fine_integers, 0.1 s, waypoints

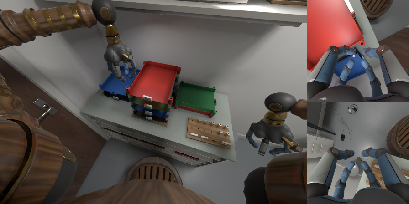R 281 -560 193, -39 -30 -87, 58 65 -49, 38, tips 0 -29 179, 29 0 179, 0 29 179, -29 0 179. L 558 211 383, -4 -5 -100, -100 -3 4, 39, tips 0 29 178, 30 0 179, 0 -29 179, -30 0 179. Base. Head 5 54. Camera 107 6 770, 59 6 -81, 9 -100 0
28115,-56030,19256,-10255,-26099,6415,3802,0,-2880,17893,2887,10,17880,10,2882,17884,-2925,9,17904,55807,21081,38324,22100,-21424,33,3909,0,2932,17835,2953,7,17850,3,-2938,17876,-2977,6,17872,0,0,0,922,9370

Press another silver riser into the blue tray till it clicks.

28132,-56054,19232,-10254,-26103,6398,3799,0,-2887,17860,2877,17,17884,-70,2954,17891,-2979,13,17927,54078,15942,39524,22293,-20778,-237,3906,0,2924,17831,2974,7,17834,3,-2913,17822,-2954,5,17818,-40,-35,0,922,9370
